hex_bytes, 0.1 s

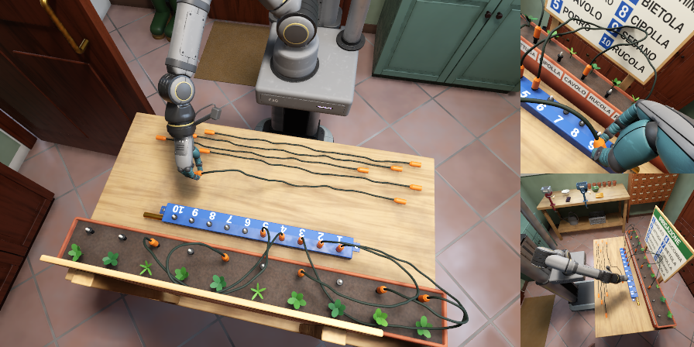R -189 743 345, 18 98 -7, -25 -3 -97, 2, tips 12 29 104, 13 49 105, 5 37 53. Base. Camera 892, -4 91 42, 100 4 0

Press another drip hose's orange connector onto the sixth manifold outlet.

89A86F8337F48EA808FFF800800800800800800800800800800800800
